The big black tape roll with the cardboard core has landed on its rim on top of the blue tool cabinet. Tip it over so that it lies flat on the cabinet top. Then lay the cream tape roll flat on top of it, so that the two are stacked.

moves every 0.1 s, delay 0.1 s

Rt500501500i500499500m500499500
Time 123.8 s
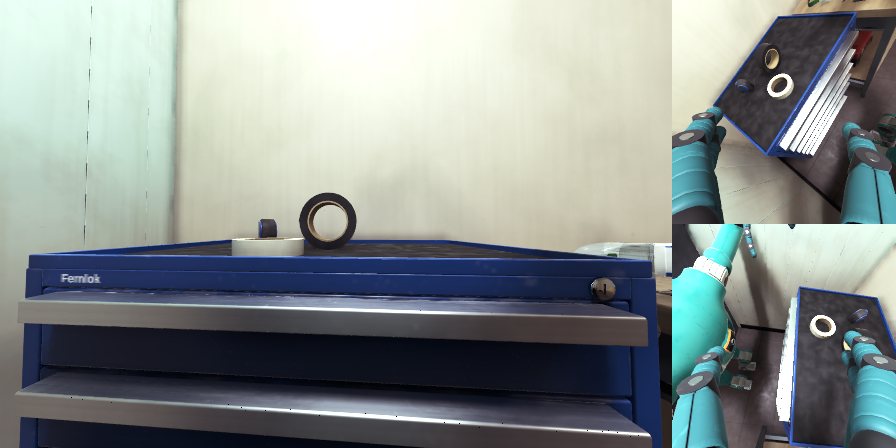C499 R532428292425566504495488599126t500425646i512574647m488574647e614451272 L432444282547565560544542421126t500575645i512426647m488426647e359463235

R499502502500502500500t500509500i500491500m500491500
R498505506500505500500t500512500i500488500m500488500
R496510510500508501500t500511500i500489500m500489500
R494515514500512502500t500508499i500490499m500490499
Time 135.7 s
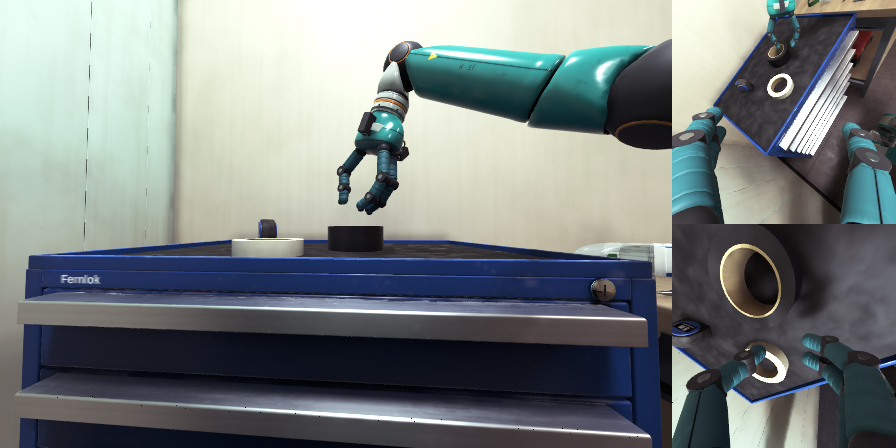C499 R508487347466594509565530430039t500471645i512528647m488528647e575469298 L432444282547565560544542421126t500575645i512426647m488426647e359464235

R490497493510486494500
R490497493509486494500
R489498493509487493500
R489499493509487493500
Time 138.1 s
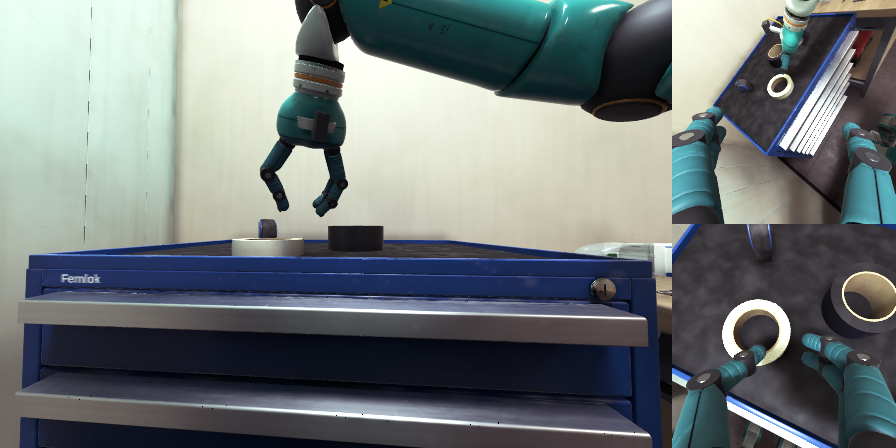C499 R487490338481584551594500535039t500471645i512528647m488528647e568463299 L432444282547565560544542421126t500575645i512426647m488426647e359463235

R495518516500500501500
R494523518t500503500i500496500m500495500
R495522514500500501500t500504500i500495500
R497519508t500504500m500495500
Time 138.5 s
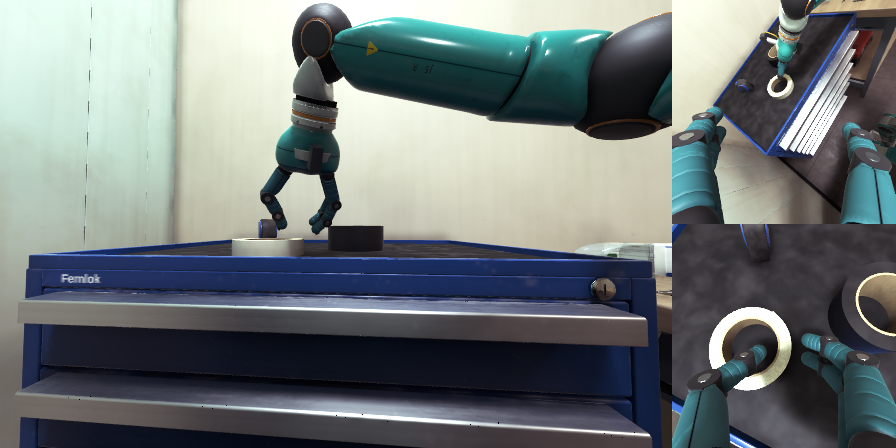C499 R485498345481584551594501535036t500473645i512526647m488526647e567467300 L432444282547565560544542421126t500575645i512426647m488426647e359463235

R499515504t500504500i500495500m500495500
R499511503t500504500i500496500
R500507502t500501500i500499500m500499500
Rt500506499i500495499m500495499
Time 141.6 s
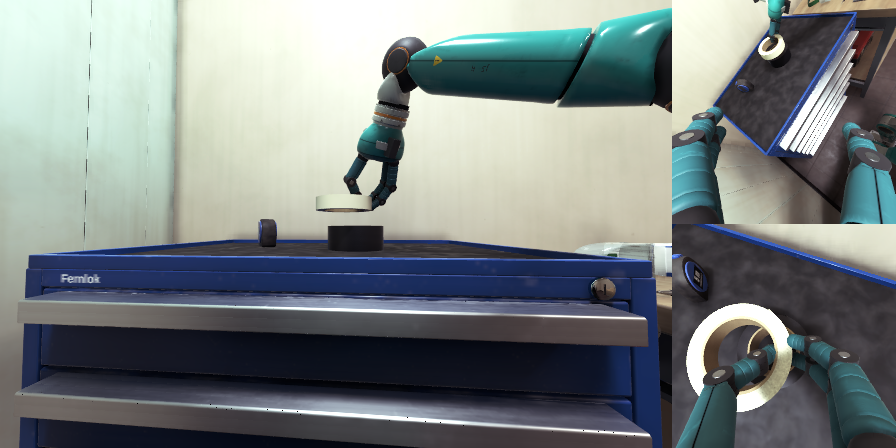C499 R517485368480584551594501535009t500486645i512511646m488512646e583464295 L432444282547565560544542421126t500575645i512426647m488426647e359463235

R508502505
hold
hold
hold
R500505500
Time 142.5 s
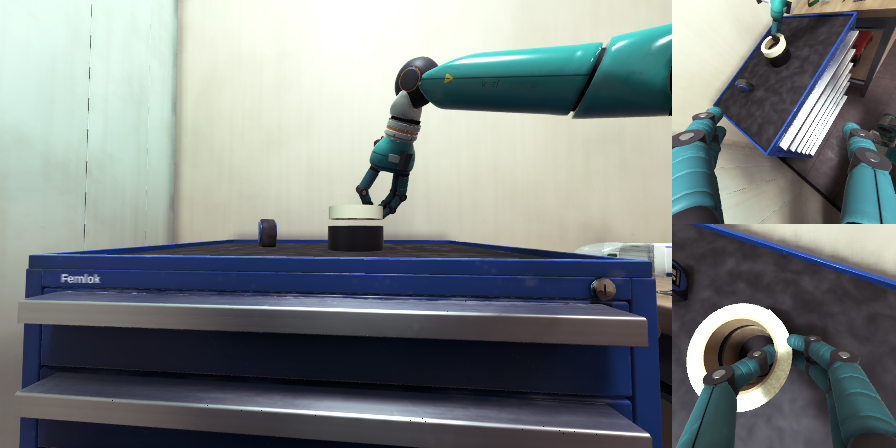C499 R522490371480584551594501535009t500486645i512511646m488512646e585466295 L432444282547565560544542421126t500575645i512426647m488426647e359463235

R500508500500500501500
hold
hold
Rt500521489i500483492m500483493
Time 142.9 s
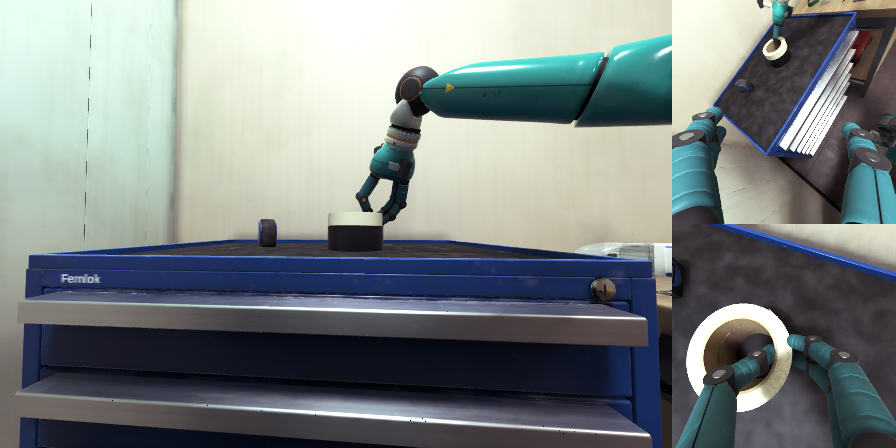C499 R522493371480584551594502535009t500486645i512511646m488512646e586468295 L432444282547565560544542421126t500575645i512426647m488426647e359463235

Rt500508497i500494498m500494498
R501500500t500499500i500501500m500501500
R500499500t500498500i500502500m500502500
R500499500t500497500i500503500m500503500
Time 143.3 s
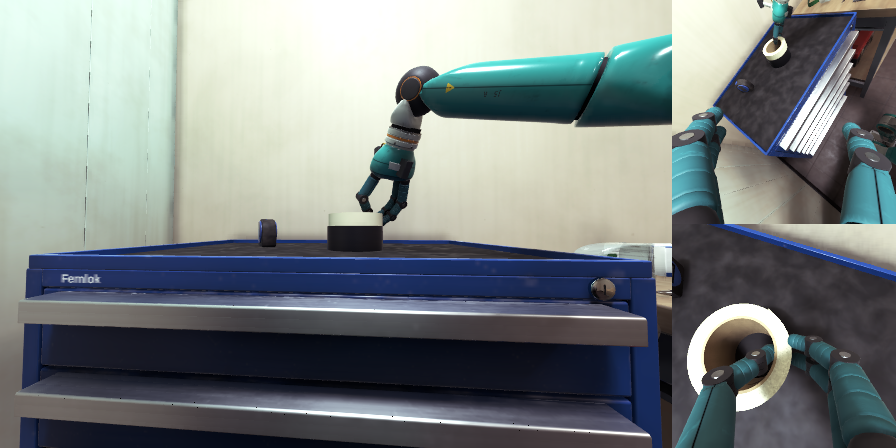C499 R522493371480584550594502535012t500484645i512512647m488514647e586468295 L432444282547565560544542421126t500575645i512426647m488426647e359463235

R500498500t500497500i500504500m500504500
R502493496t500487500i500514500m500513500
R504487491t500489500i500514500
R508480484t500492500i500511500
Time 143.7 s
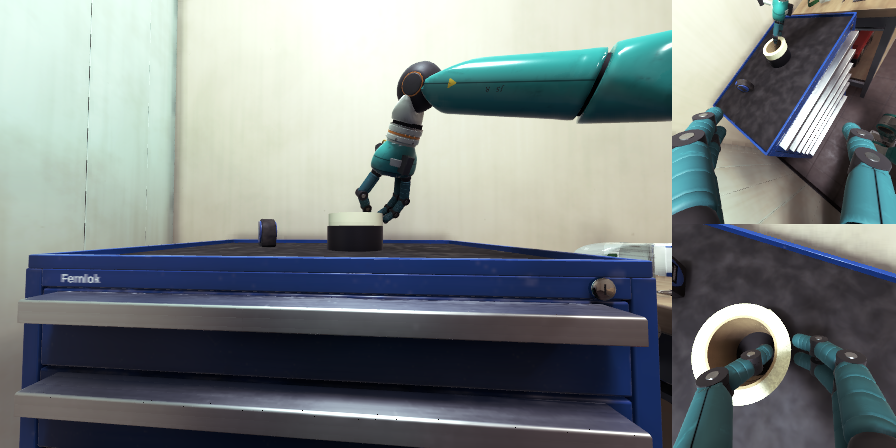C499 R523490370480584550594502535028t500476645i512520647m488521647e587467294 L432444282547565560544542421126t500575645i512426647m488426647e359463235

R512474478t500499500i500503500m500503500
R518471474t500493500i500509500m500509500
R520470471t500485500i500516500m500516500
R520472471t500485500
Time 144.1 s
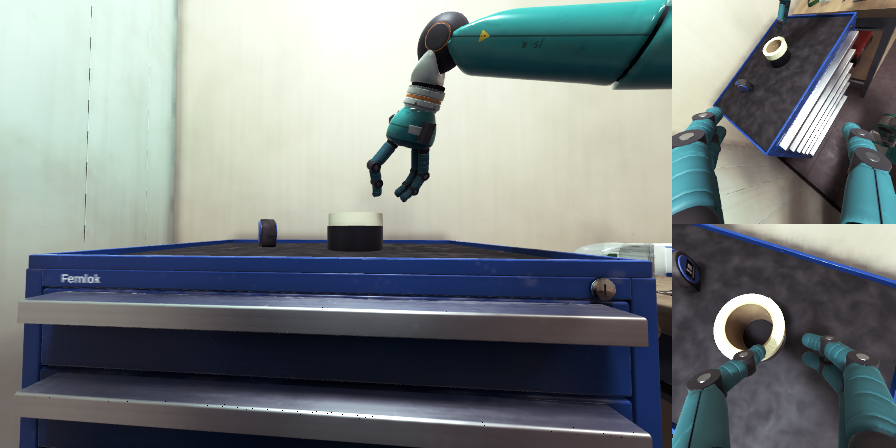C499 R529479360480584551594502535044t500469645i512530647m488530647e594462291 L432444282547565560544542421126t500575645i512426647m488426647e359463235

R519476475
R515483481
R510489487
R504494494
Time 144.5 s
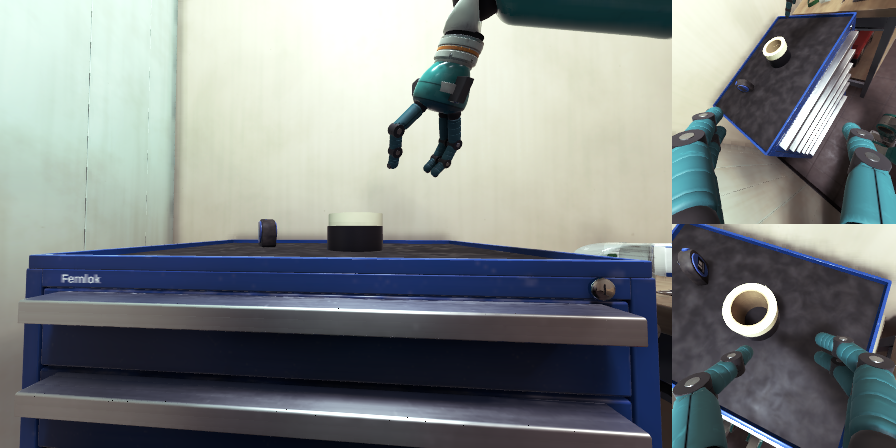C499 R536470350479584551594502535069t500456645i512542647m488542647e602458285 L432444282547565560544542421126t500575645i512426647m488426647e359463235

R501498499
hold
R500501500
hold
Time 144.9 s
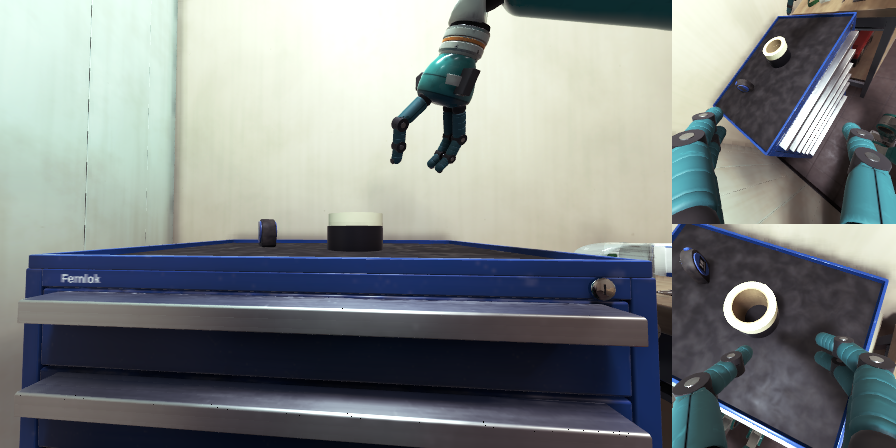C499 R537469349480584550594502535069t500456645i512543647m488543647e603457284 L432444282547565560544542421126t500575645i512426647m488426647e359463235

hold
hold
hold
hold
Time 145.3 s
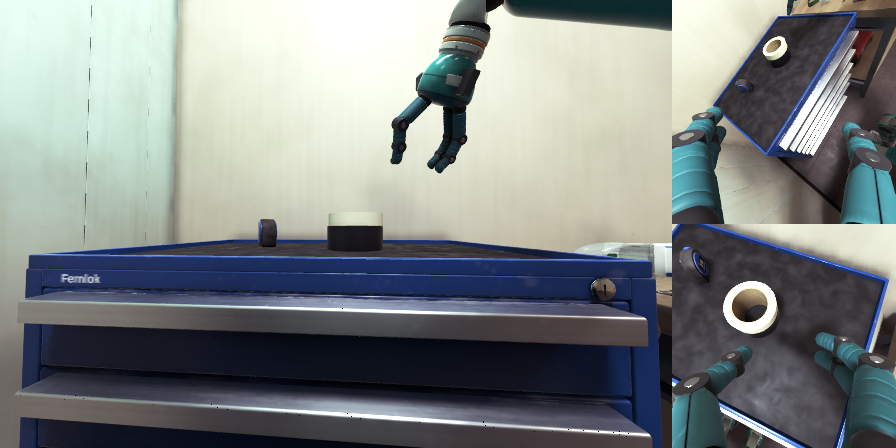C499 R537469349480584550594502535069t500456645i512543647m488543647e603457284 L432444282547565560544542421126t500575645i512426647m488426647e359463235

hold
hold
hold
hold
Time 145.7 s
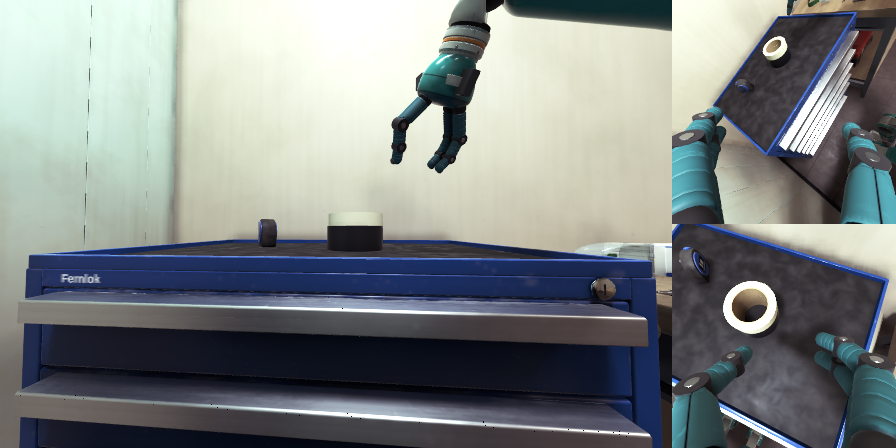C499 R537469349480584550594502535069t500456645i512543647m488543647e603457284 L432444282547565560544542421126t500575645i512426647m488426647e359463235

done
